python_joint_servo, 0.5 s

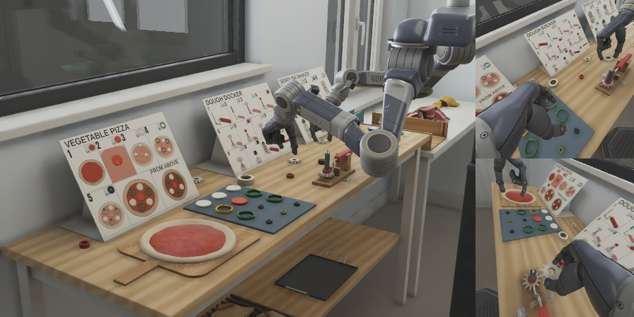R joints 43 57 -87 95 74 -57 7, 449 -18 152, -25 24 -94, 70 72 0, 20, tips 16 22 125, 15 70 126, 7 44 64, -10 42 57, -22 41 52. L joints 91 53 -79 106 82 -75 -8, 413 281 197, -12 -32 -94, -93 37 0, 32, tips 15 -14 125, 15 -79 125, 6 -44 74, -10 -40 66, -21 -39 60. Torso joints 707. Base. Camera -451 1774 713, 55 -78 -31, -82 -57 0
right.servo_j([0.756, 0.998, -1.523, 1.665, 1.283, -0.992, 0.119])
right.gripper.move(0.020)
right.move_thumb(0.016, 0.022, 0.125)
right.move_index(0.015, 0.070, 0.126)
right.move_middle(0.007, 0.044, 0.064)
right.move_ring(-0.010, 0.042, 0.057)
right.move_little(-0.022, 0.041, 0.052)
left.servo_j([1.583, 0.923, -1.382, 1.846, 1.428, -1.316, -0.148])
left.gripper.move(0.032)
left.move_thumb(0.015, -0.014, 0.125)
left.move_index(0.015, -0.079, 0.125)
left.move_middle(0.006, -0.044, 0.074)
left.move_ring(-0.010, -0.040, 0.066)
left.move_little(-0.021, -0.039, 0.060)
torso.move(0.707)
base.move(0.000, 0.000, 0.000)

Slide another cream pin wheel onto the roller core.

right.servo_j([0.737, 0.996, -1.535, 1.692, 1.258, -1.003, 0.151])
right.gripper.move(0.005)
right.move_thumb(0.016, 0.032, 0.123)
right.move_index(0.016, 0.059, 0.123)
right.move_ring(-0.011, 0.042, 0.058)
right.move_little(-0.021, 0.041, 0.053)
left.servo_j([1.584, 0.923, -1.382, 1.845, 1.428, -1.316, -0.149])
left.move_middle(0.006, -0.043, 0.074)
left.move_little(-0.021, -0.040, 0.059)
